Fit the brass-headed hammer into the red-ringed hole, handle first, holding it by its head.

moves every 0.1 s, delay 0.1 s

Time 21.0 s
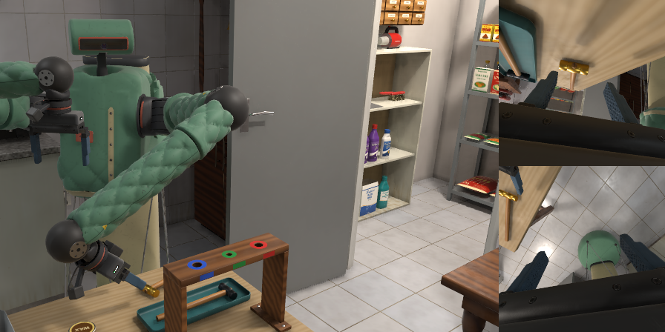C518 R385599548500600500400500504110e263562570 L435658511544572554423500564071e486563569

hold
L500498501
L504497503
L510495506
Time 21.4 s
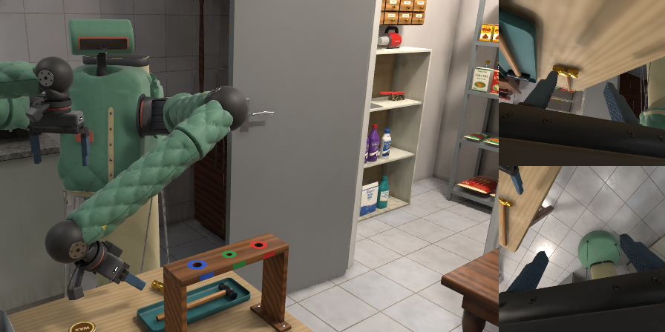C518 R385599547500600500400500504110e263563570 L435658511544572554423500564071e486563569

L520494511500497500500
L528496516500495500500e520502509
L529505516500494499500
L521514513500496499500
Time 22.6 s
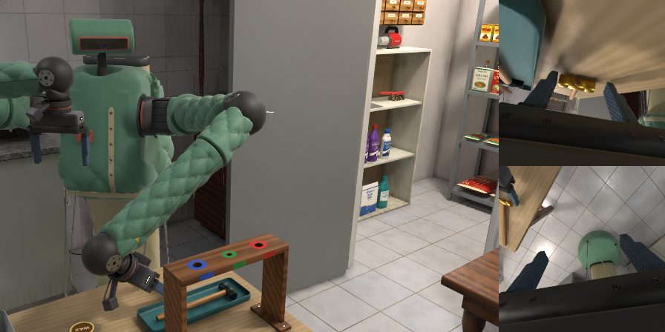C518 R385599547500600500400500504110e263563570 L448668518541571557419500558071e497566573

L500498500499500500460
L500498501499500500460
L499498501500500500460
L499498501500500500460
L499499501500500500490
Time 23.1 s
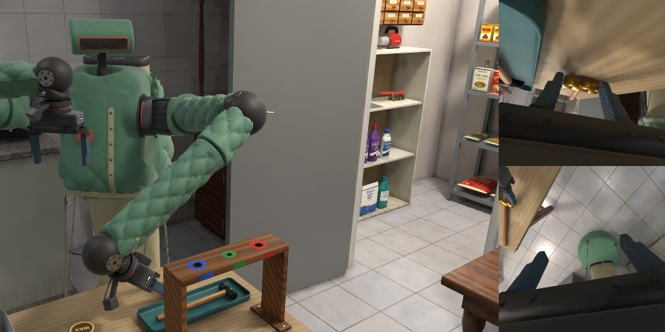C518 R385599547500600500400500504110e263563570 L448668518541572556419501558055e497566573

L499499501500500500490
L499499501500500500490
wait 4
L499499501500500501512
hold
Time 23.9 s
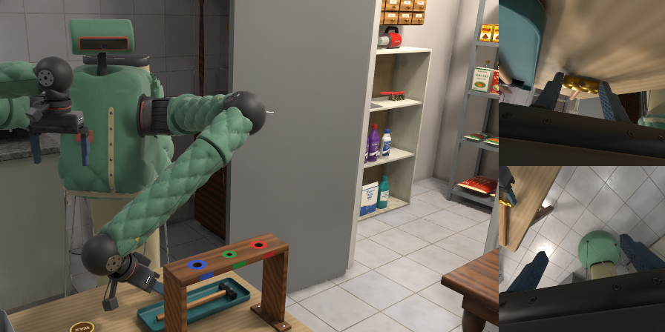C518 R385599547500600500400500504110e263563570 L448668518541572556419501558054e497567573

hold
hold
L500497503
L502497505
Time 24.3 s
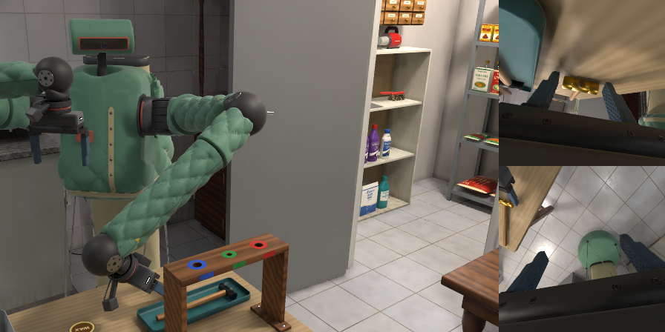C518 R385599547500600500400500504110e263563570 L448668518540572557419500558066e498567573

L504498507
L504499507500501500500
L503500506
hold
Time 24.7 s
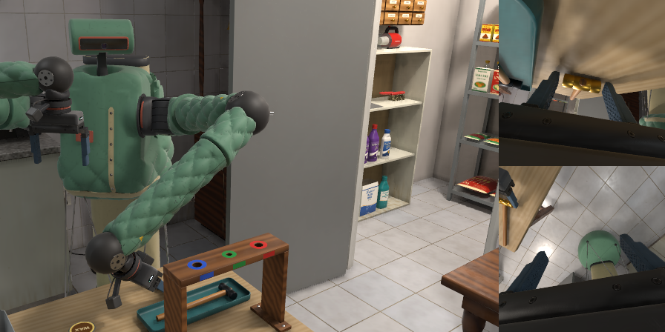C518 R385599547500600500400500504110e263563570 L450668520541572556419500559066e500566575

hold
L499498501500500500460
L499498501500500500460
L499498501500500500460
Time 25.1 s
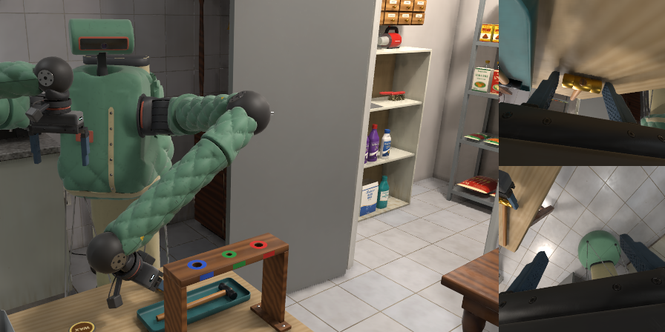C518 R385599547500600500400500504110e263563570 L450668521541572556419500559058e500567575

L500498501500500500460
L499498501500500500490
L499498501500500500490
L499498501500500500490
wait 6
L499497502
L499496502
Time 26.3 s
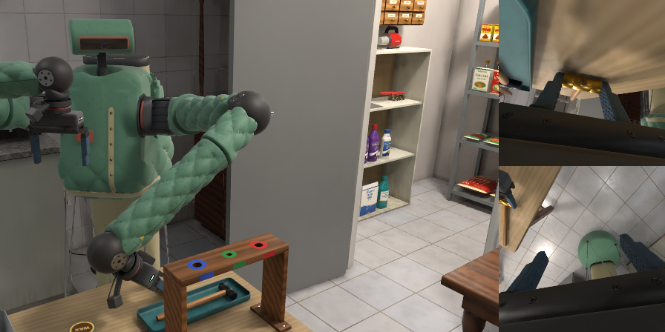C518 R385599547500600500400500504110e263563570 L450668521541572556419500559054e500567575

hold
hold
hold
L499490501
L500481501e495495499
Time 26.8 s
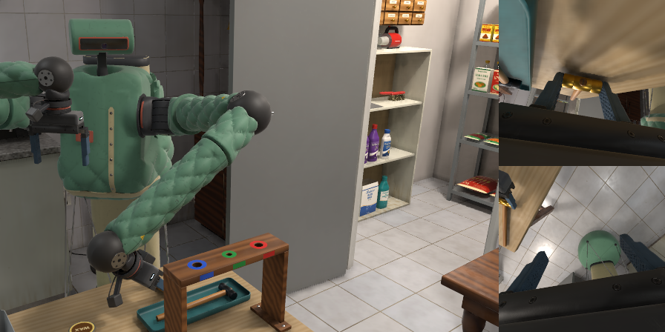C518 R385599547500600500400500504110e263563570 L450668521541572556419500559054e501566575

L501465500498500502500e501486505
L503454499496500503500e508482511
L506444497493500505500e515479517
L508444496491500506500e517481519
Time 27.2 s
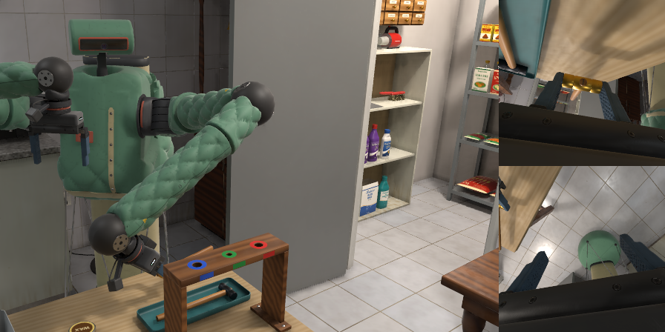C518 R385599547500600500400500504110e263563570 L451653520538576553419499559054e506557582

L511444494490500507500e519482522
L514444492488500508500e521484524
L516447491488500509500e522488524
L517446490487500510500e523490526
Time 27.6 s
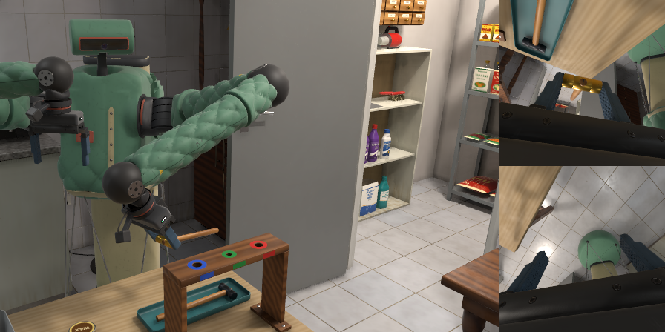C518 R385599547500600500400500504110e263563570 L457631517529587540419500559054e517549594

L520447488486500511500e523493526
L521449488485500511500e523497526
L523451487484500511500e523501525
L524452486483500512500e522504524
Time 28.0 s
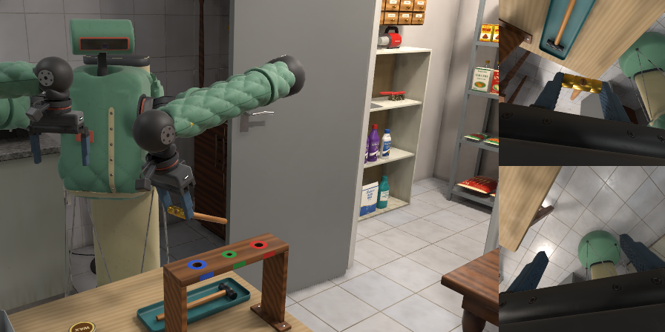C518 R385599547500600500400500504110e263563570 L465610512515597521419499559054e528546608

L525455486484500512500e521506523
L525458486484500512500e519508520
L525461485484499511500e518510519
L526463485483499512500e517512517
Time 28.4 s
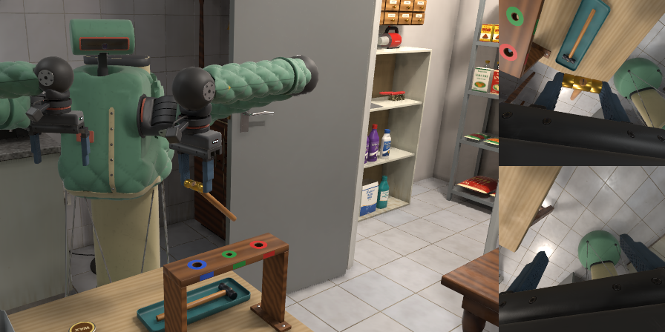C518 R385599547500600500400500504110e263563570 L476593506498600498419499559054e538548620

L526465485483500512500
L526467485483500512500
L527470485483500512500
L528473484484500512500
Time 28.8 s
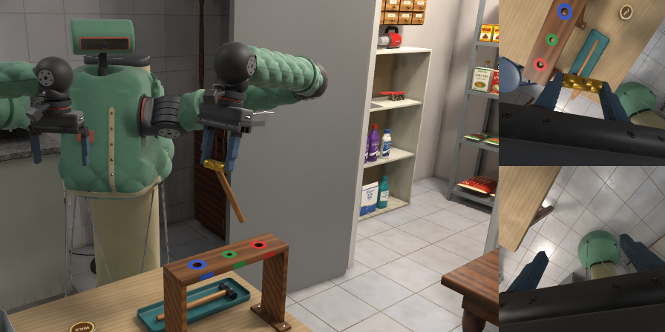C518 R385599547500600500400500504110e262563570 L487580499481595475419499559054e546555629

L528477484484500511500e511516511
L528478483483500512500e510516510
L527484484484500511500e510519510
L526490486485500510500e509519507
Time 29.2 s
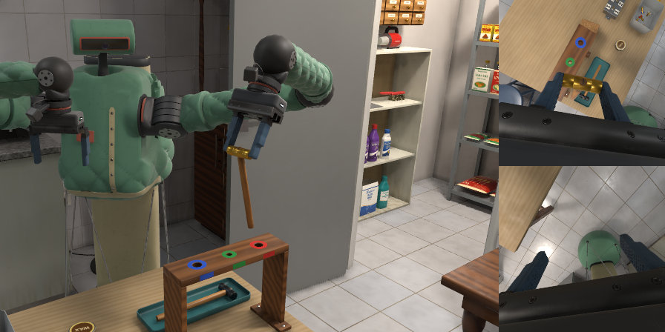C518 R385599547500600500400500504110e262563570 L499571492466582454420500559054e551562635

L521495488489499508500
L515498492492499506500
L505499497
hold
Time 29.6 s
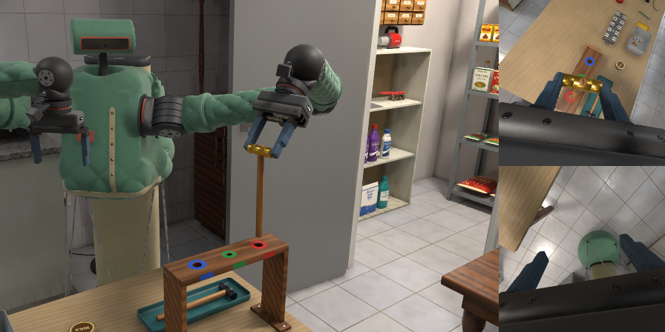C518 R385599547500600500400500504110e262563570 L508570487458571443419500559054e554567638

hold
hold
hold
hold
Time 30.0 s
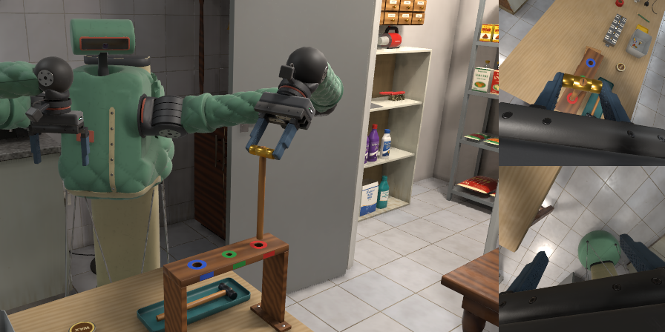C518 R385599547500600500400500504110e262563570 L508570487458571443419500559054e554567638

L498498502
hold
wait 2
L498500500
L498502500
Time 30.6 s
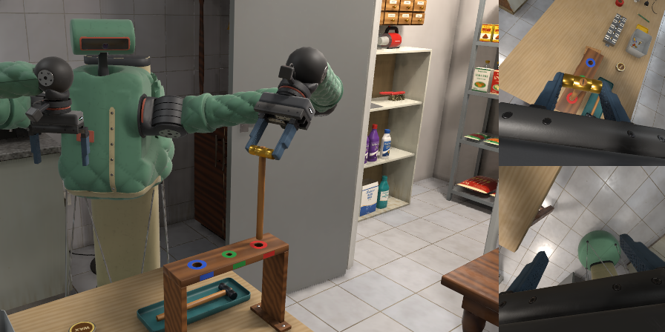C518 R385599547500600500400500504110e262563570 L507571487458571443419500559054e554567638

L498504500
L498505501499500501500
L498506502
L499507502
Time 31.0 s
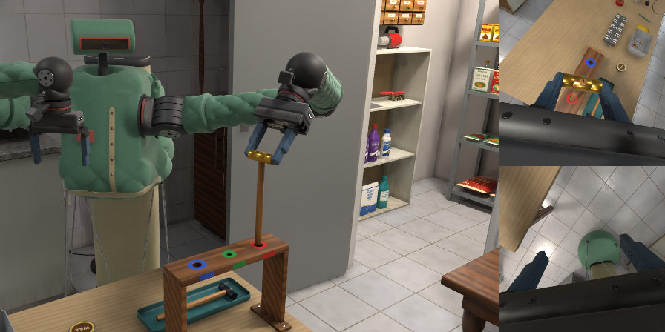C518 R385599547500600500400500504110e262563570 L507574486458570443419500559054e555569638

L499509501
L499514501
L498523501
L499531502e501508498
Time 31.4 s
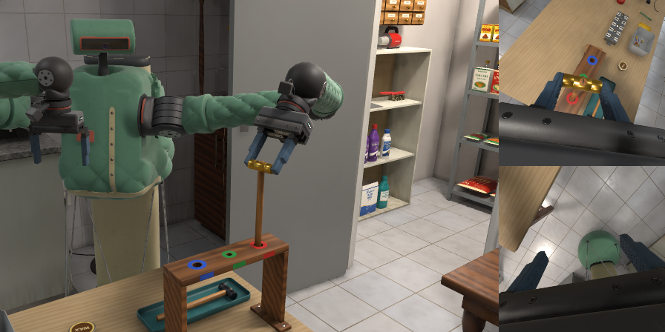C518 R385599547500600500400500504110e262563570 L507581486458570443419500559054e556571639

L499536502
L499536502
L499539502
L499538502
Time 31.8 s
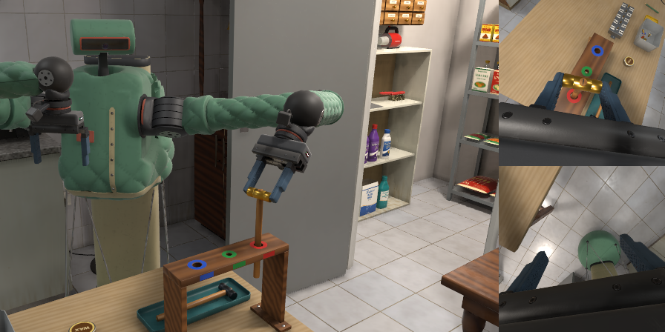C518 R385599547500600500400500504110e262563570 L507597486458570443419500559054e557576641

L499538501e500509496
L499535501e499506495
L498529502
L499522502
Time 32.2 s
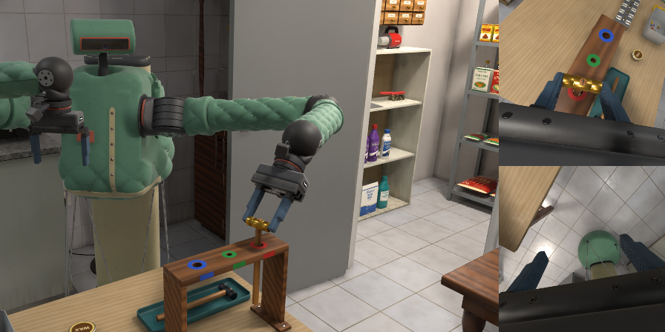C518 R385599547500600500400500504110e262563570 L507612486458570443419500559054e558580642

L499515502
L499509502
L499505501
L499502501
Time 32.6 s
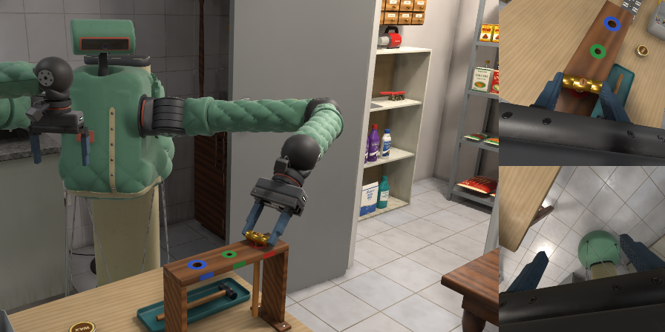C518 R385599547500600500400500504110e262563570 L507618486458570443419500559054e559582642

hold
hold
L499498501500500500531
hold
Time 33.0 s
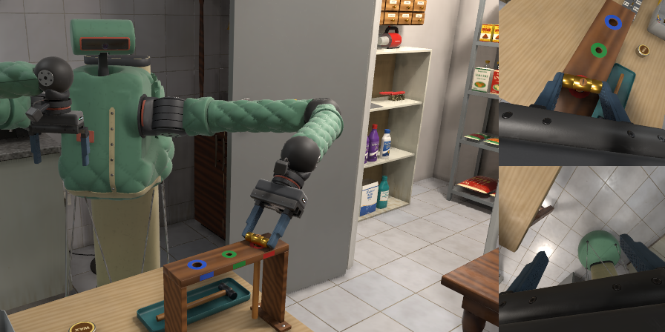C518 R385599547500600500400500504110e262563570 L507618486458570442419500559057e559582642

hold
hold
L499497502
L500492503
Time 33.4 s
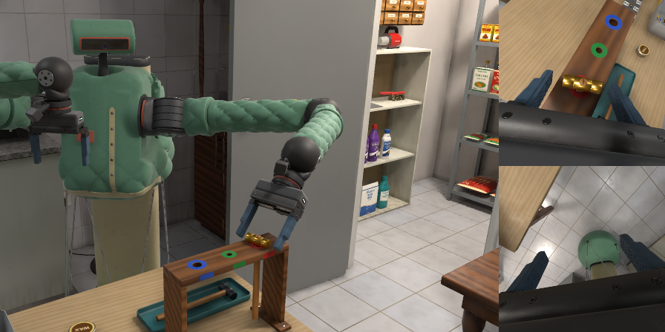C518 R385599547500600500400500504110e262563570 L507618486458570443419500559085e559582642

L501485505
L504475509
L507467513e500494502
L509462515e500492503
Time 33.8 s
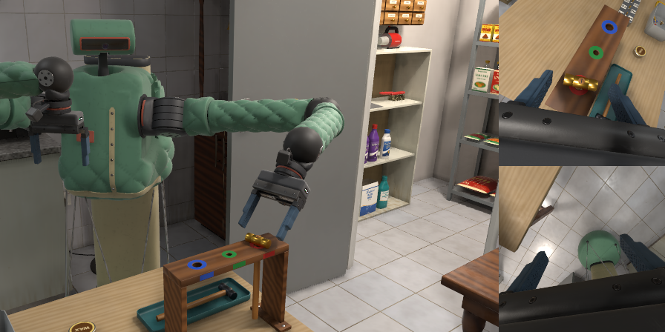C518 R385599547500600500400500504110e262563570 L509610489458570442419500559085e559581645

L509462515
L507472513
L504482509
L502491504
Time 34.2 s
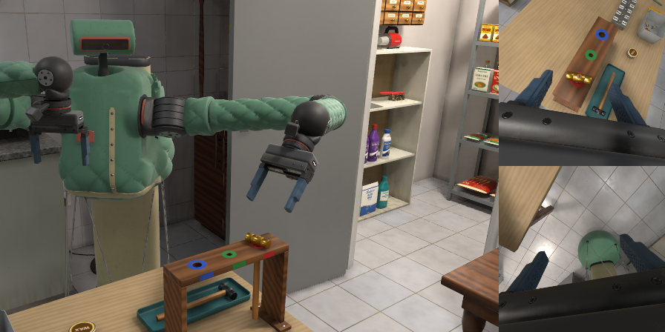C518 R385599548500600500400500504110e262563571 L512599494458570442419500559085e560580649

L500495502
hold
hold
hold
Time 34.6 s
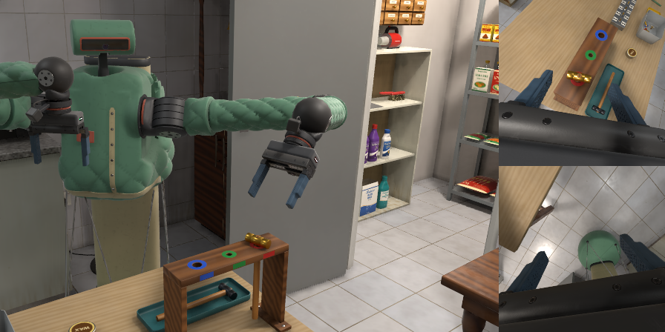C518 R385599547500600500400500504110e262563570 L513598494458570443419500559085e560580649

hold
hold
hold
hold
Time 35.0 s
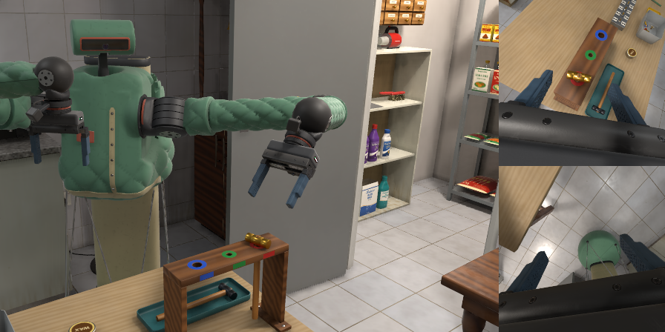C518 R385599547500600500400500504110e262563570 L513598494458570442419500559085e560580649

L499498501
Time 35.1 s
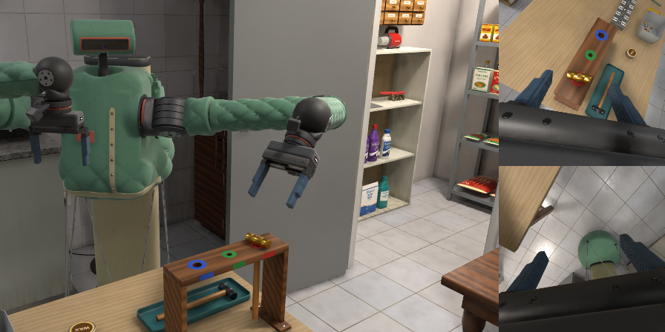C518 R385599547500600500400500504110e262563570 L513598494458570442419500559085e561580649

done
